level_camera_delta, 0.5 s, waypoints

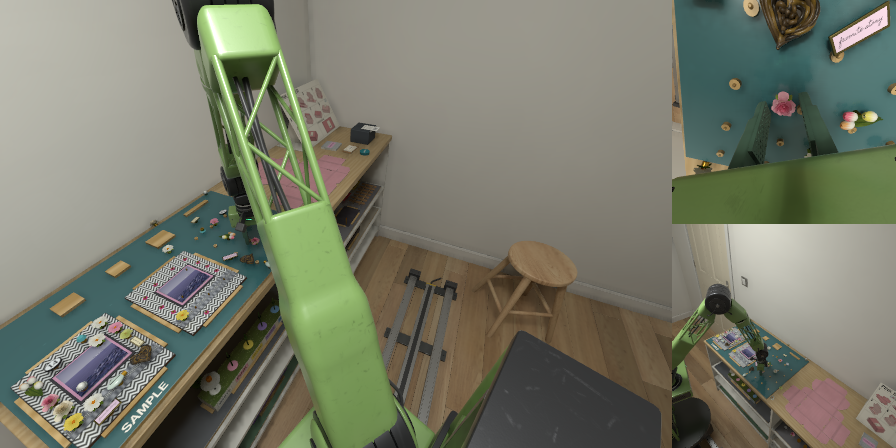R -269 650 710, 0 100 0, -97 0 -23, 37. Base. Camera 671, 0 63 78, 100 0 0

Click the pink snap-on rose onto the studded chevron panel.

R499492499500500500485 B500500500
